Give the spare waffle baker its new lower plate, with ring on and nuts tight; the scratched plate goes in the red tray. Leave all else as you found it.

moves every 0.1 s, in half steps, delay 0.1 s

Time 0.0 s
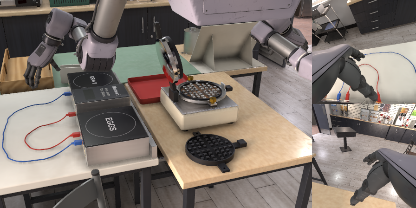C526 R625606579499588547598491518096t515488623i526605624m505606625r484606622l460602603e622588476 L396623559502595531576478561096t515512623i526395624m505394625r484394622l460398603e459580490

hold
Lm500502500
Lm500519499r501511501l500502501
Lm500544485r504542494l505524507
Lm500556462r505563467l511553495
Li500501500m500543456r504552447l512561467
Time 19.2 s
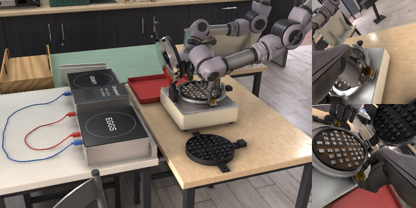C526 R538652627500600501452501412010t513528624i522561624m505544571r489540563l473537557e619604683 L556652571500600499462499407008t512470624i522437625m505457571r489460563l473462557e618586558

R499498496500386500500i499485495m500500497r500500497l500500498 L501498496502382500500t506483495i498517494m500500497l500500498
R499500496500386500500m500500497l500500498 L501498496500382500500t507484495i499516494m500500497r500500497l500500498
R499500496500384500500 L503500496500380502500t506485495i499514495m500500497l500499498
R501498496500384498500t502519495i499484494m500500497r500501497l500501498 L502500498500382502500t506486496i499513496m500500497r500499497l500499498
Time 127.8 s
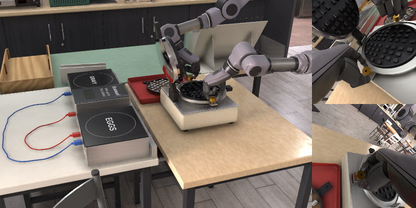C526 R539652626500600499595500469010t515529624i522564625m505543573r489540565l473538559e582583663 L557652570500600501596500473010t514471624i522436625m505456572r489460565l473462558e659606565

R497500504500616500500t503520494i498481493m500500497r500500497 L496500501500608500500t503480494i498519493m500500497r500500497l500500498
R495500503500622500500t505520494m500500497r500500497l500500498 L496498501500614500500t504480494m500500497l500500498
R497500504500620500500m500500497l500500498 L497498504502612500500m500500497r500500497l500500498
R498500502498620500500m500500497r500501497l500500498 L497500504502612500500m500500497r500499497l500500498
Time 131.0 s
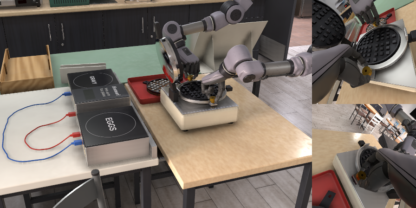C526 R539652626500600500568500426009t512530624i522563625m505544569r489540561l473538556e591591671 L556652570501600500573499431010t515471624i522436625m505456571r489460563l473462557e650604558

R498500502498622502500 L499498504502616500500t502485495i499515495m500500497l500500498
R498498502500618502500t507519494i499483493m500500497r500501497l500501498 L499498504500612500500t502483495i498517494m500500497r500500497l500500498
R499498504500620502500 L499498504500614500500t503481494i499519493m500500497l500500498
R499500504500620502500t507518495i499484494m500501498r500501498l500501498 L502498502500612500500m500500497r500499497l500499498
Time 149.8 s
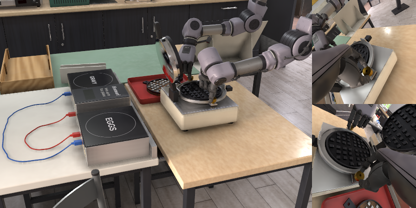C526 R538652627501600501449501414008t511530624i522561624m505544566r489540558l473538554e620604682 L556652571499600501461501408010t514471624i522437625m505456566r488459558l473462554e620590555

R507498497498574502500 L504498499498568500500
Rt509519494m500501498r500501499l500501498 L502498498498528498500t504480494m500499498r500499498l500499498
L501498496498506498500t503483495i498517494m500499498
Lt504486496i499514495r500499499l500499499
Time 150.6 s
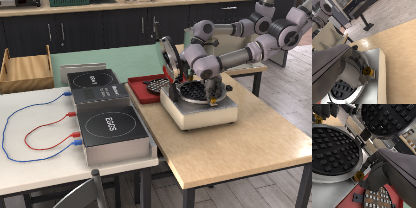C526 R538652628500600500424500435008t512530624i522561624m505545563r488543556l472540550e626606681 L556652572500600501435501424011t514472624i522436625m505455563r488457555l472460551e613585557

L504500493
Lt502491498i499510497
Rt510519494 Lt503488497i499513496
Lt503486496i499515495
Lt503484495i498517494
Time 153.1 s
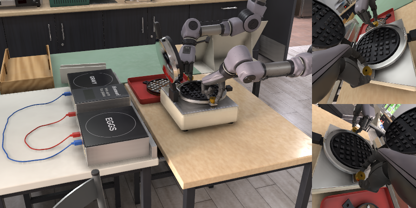C526 R538652627500600500472500404009t511529624i522562624m505544568r489540561l473538555e614603682 L557652570500600500572500430011t515471624i522433625m505457574r489459566l473462559e650604558

R504500501500560500500 L501500504502612498500t502482494m500500497r500500497l500500498
R504500501500560500500m500500497r500501498l500501498 L502498502502614498500t503482494i498520493m500500497r500500497l500500498
R502500498500554500500 L502498502500614500500m500500497l500500498
R502500498500534500500m500501498r500501498l500501498 L504498503500612500500t505482494m500500497r500500497l500500498
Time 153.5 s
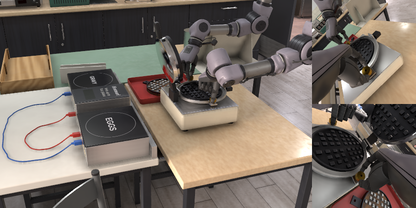C526 R538652627500600500435500424009t511529623i522562624m505544565r488541558l473539553e624605682 L556653570500600500498500400008t513468623i522435625m505457570r489459562l473462556e630596554

L504498501500602498500m500500497r500499497l500499498
L504498501498562498500
Lt506481494m500500497r500499498l500499498
Rt507516495i499487495m500501499r500501499 Lt506484495i499515495m500500497r500499498l500499498
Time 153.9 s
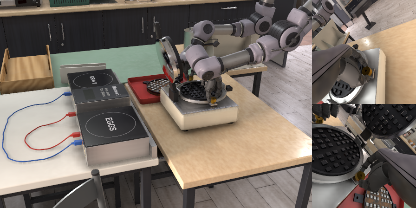C526 R538652628500600500424500435009t512529624i522562624m505545563r488542556l472540551e627606681 L556652571500600501436500423008t512469624i522435625m505457567r488459558l473461553e614585556

Rt508518495i499484494l500501500 L503498496500500500500t506481494i498516494
Rt508519494r500501500 Lt507480493i499517493m500499498r500499499l500499499
hold
Rt505514496i499488496 Lt505486496i499513496
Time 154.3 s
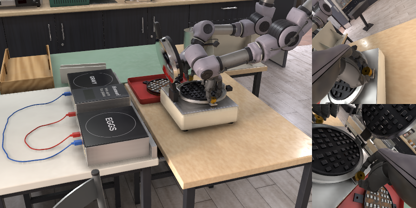C526 R538652628500600500424500435010t513529624i522563624m505546562r488543555l472540551e627606681 L557652571500600500435500424009t513470624i522436625m505456564r488458556l472460551e613585557

R505500497t501504499i500496499 L500498498t501496499i500504499m500501501
R505500497498490500500t500499500i500501500 L498498500500486500500t500501500i500499500
R503500496500448500500 L498498500500448500500
R501500496500406500500t501499500 L496500497500410500500t500501500i500499500
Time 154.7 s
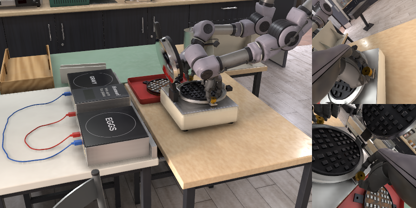C526 R539652627500600500426500433012t512528624i522564625m505546562r488543556l472541551e626606682 L556652571500600500437500422010t512471624i522435625m505457564r488457556l472460551e613585556

R499500496500384500500i500501500 L499502496500390500500t500501500
R498500498500380500500t500499500 L499500496500384500500t500502500i500499500
R498500498500378500500 L499500496500384502500t500501500
R499498496498378500500 L499500496502384502500
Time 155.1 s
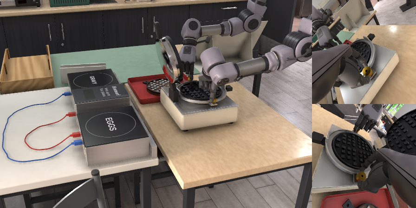C526 R539653627500600501490501401015t513525624i522565625m505546562r488543556l472541551e611602681 L556652571501600499502499400012t512472624i522433625m505457564r488457556l472460551e630596554

R501498496500378498500t500499500i500501500m500499503r500499502l500499502 L501500496502386502500t501501500m500500501r500501501l500501501
R503498496500380498500t502502501i500501501m500498512r500497510l501497509 L502498498502386502500t503499501i500500501m500500510r500503510l501502508
R503498496500380498500t502505501i500498501l501497508 L502498498500386502500t503499500
R504498499502390498500t502505500 L502498498500396502500t502493499i499505499m500499507r500501507
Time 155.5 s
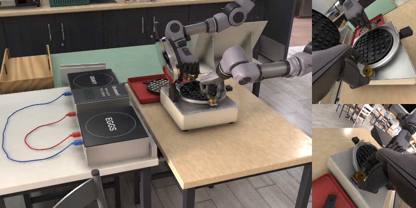C526 R539653626499600499569500428015t513525624i522566625m505544566r488542559l473539554e591591671 L556653570501600500574499432013t513473624i522433625m505457566r488459558l473461553e650604558

R502496500502432498500t501505499i499496499m500500502 L500498498502436502500t501498500i500502500m500499503r500500503
R502498500502488498500t501512496i499490496m500500498r500500498l500500498 L500498500502488502500t501501500i500504500r500500501
R500500500500548500500t502518494i499485494m500500497r500500497 L497498504500546502500t502493498i499507498m500500499r500500499
R498500502500594500500t502519494i499485495m500500497l500500497 L497498504500588502500t503484496i499515495m500500497r500500497l500500497
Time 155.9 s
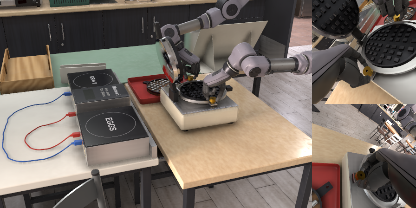C526 R539652626500600500595500468011t515527625i522563625m505543574r489540565l473537559e582583663 L557652569501600501596500472012t514472624i522434626m505456574r489460566l473462559e659606564

R498500502500616500500t503521493i499484494m500500497r500500497l500500498 L498498502500608502500t502478493i498519492
R498498502500620500500m500500497r500500497l500500498 L498498502500612500500m500500497r500500497
R498498502498620500500i499484494m500500497l500500498 L497498504500614500500t502479493i499519493m500500497r500500497l500500498
R498498502498622500500t506520494m500500497r500500497l500500498 L498498502502616500500m500500497l500500498
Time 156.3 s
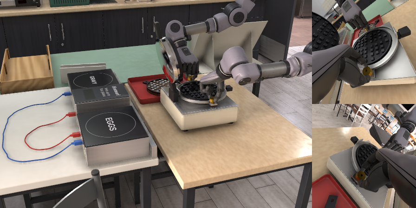C526 R539653626500600501549501413009t512530624i522562625m505544570r489540561l473537556e595594674 L556653570500600500556500417009t514470624i522437625m505456571r489460563l473462556e645603556

R500498502498620500500 L498498502502612500500m500500497r500500497l500500498
R502498502500622502500t507520494m500500497r500501497l500501498 L500498502500612500500m500500497l500499498
R502498502500620502500 L500498502498612500500m500500497r500499497l500499498
R502498500500610502500t508519494m500500497l500501498 L502496502498604498500
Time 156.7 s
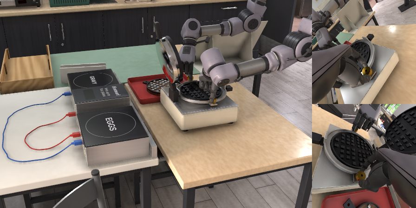C526 R539653627501600501466501406008t511530624i522562625m505544566r489540558l473538554e616603682 L556653571499600501479500402008t514469624i522436625m505456567r489460560l473462554e625593554

R502498500498568502500m500501498r500501499 L500496502498564498500m500500497r500499498l500499498
R500496498 L500498500
Rt507518494m500501499r500501499l500501499
Lt503487497i499513496m500499499r500499499l500499499
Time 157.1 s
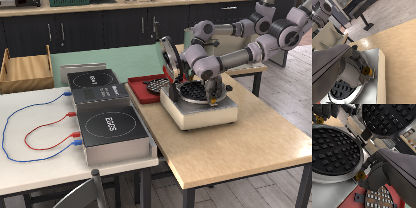C526 R539653628501600499424500435009t512530624i522563625m505544563r488542556l473539552e627606682 L556653571500600501435500424008t514469624i522436625m505456564r488459557l472460552e613585557

Lt503492498i499508498
Lm500499499r500499499
L498498500t503492498r500499499
L498498502t502493498i499508498
Lm500500501
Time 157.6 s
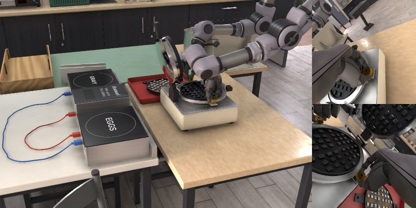C526 R539653628500600500424500435009t513530624i522563625m505545563r488542556l472539551e627606681 L556652571500600500435500424010t515470624i522435626m505455562r488457556l472460551e613584557

Li499507498r500500501
Rt508519494r500501500l500501500 Lt501492498i499508498
Rt508518494i499485494 Lt501490498i499509497
Rt503509498i499492498 L500498500t501495499i500504499r500500499
R498496498500498500500t499500500i500499500r500499500l500499500 L502498498500498500500t500501500i500499500r500500499
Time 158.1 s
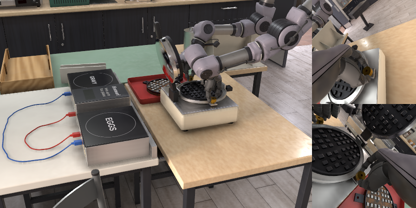C526 R539653628500600500424500435009t513530624i522563625m505545563r488543556l472540551e627606681 L556652572500600500435500424010t515470624i522435626m505455563r488457556l472460551e613584557

R498496498500470500500t499500500i500501500 L503498496500470500500
R496498497500424500500t500499500 L501500496500428500500t500501500i500499500
R496500497500392500500i500501500 L501502496500400500500i500499500
R496498497500380502500t500500499i500501500 L499502496500388500500t501501500i500499500
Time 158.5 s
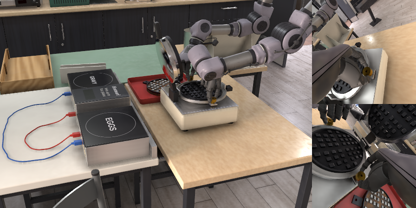C526 R539652627501600500442500419013t512527624i522565625m505545563r488542556l472539551e622605683 L556652571500600500454500411013t514473624i522434626m505455563r488457556l472460551e618588555

R499498496500380500500t500499499i500502499 L501502496500386500500t501502500i500498500
R501500496500380500500i500502500 L503502496502386500500m500501502r500501503l500501502
R501500496500378500500i500501500m500500501r500500501 L503502496502386500500m500501505r500502505l500502504
R502498498500378500500t502499501i500503501m500499505r500499504l500499503 L503500496500384502500t500499500i500501500m500501510r500503508l501502506
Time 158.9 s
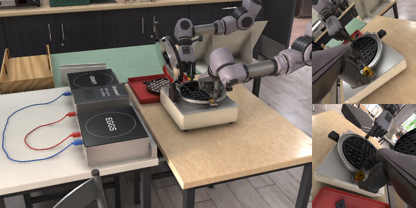C526 R538652627499600500522500402015t512526624i522566625m505545563r488542556l472539551e602598678 L556652571501600500531500405016t515474624i522432626m505455564r488457556l472460551e638600555

R503498496500380498500t503503501i500499501m500499511r500498510l501498509 L503500496500386502500t500495500i500505500r500502508l501502507
R504498499502380498500i500497501 L504500499500388502500t500496499i499504499
R504498499502410498500t501505500i499495500 L502500498500418502500t501489498i499511497m500499500r500499501l500500501
Ri500496499l500500501 L502500500500458502500t502483495i498517494m500500497r500500497l500500498
